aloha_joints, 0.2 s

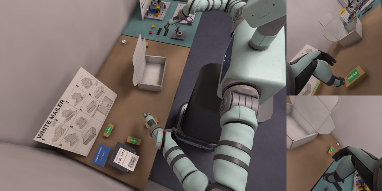R joints 12 66 -4 133 79 -91 62, 409 -304 162, 5 1 -100, 98 17 5, 51, tips 13 8 104, 17 71 105, 3 71 105. L joints 4 102 -35 129 47 -3 33, 361 313 99, 21 -17 -96, -76 59 -27, 51, tips 12 -8 105, 18 -71 105, 4 -71 105. Torso joints 306. Base. Camera 228 515 896, 25 -38 -89, -93 -34 -12
[0.077, 1.781, -0.618, 2.245, 0.818, -0.060, 0.575, 0.63, 0.012, -0.008, 0.105, 0.018, -0.071, 0.105, 0.004, -0.071, 0.105, 0.211, 1.159, -0.064, 2.316, 1.382, -1.580, 1.086, 0.63, 0.013, 0.008, 0.104, 0.017, 0.071, 0.105, 0.003, 0.071, 0.105, 0.306, 0.000, 0.000, 0.000]

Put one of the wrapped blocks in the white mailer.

[0.142, 1.739, -0.706, 2.228, 0.816, -0.065, 0.533, 0.63, 0.012, -0.008, 0.105, 0.018, -0.071, 0.105, 0.004, -0.070, 0.104, 0.213, 1.158, -0.066, 2.314, 1.381, -1.580, 1.085, 0.63, 0.013, 0.008, 0.104, 0.017, 0.071, 0.105, 0.003, 0.071, 0.105, 0.306, 0.000, 0.000, 0.000]
